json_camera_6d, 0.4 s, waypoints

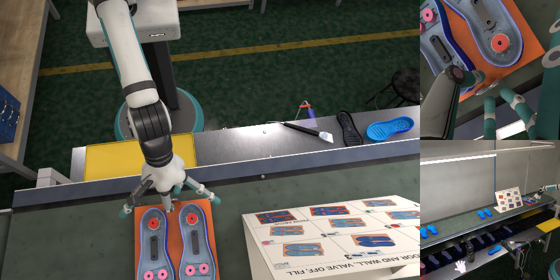R -100 147 694, 6 73 68, -13 -67 73, 34, tips 0 -25 147, 112 -36 130, 15 20 147, -15 20 147, -112 -37 129. Base. Camera 1035, 0 -43 -90
{"arm": {"position": [-0.100, 0.147, 0.694], "rotation": [-0.990, 0.130, -0.055, -0.129, -0.674, 0.727], "gripper": 0.034, "thumb": [0.000, -0.025, 0.147], "index": [0.112, -0.036, 0.130], "middle": [0.015, 0.020, 0.147], "ring": [-0.015, 0.020, 0.147], "little": [-0.112, -0.037, 0.129]}, "base": [0.000, 0.000, 0.000]}

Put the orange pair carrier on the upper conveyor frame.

{"arm": {"position": [-0.107, 0.080, 0.659], "rotation": [-0.990, 0.130, -0.055, -0.129, -0.675, 0.726], "gripper": 0.033, "thumb": [0.000, -0.025, 0.147], "index": [0.113, -0.036, 0.129], "middle": [0.015, 0.020, 0.147], "ring": [-0.014, 0.019, 0.146], "little": [-0.113, -0.037, 0.129]}, "base": [0.000, 0.000, 0.000]}
